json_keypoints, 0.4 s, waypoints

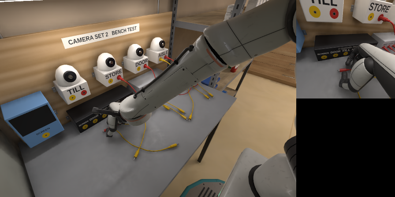R 679 228 817, 25 36 -90, 81 -58 -1, 14, tips 24 41 154, 24 92 157, 9 62 105, -14 57 94, -30 55 85. Base. Camera 240 401 1344, 55 -55 -63, -71 -71 0
{"arm": {"points": [649.7, 185.5, 924.7, 665.4, 238.3, 816.8, 693.3, 218.4, 816.5], "thumb": [23.8, 41.4, 154.5], "index": [24.4, 92.0, 156.5], "middle": [9.0, 61.8, 105.1], "ring": [-14.2, 57.3, 93.9], "little": [-30.1, 55.1, 84.9]}, "base": [0.0, 0.0, 0.000]}

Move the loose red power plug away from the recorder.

{"arm": {"points": [655.1, 189.6, 905.6, 671.2, 242.5, 797.7, 699.2, 222.4, 797.5], "thumb": [23.4, 41.4, 154.4], "index": [24.4, 92.5, 156.6], "middle": [8.3, 62.2, 105.1], "ring": [-14.3, 57.3, 94.1], "little": [-29.6, 55.1, 84.9]}}
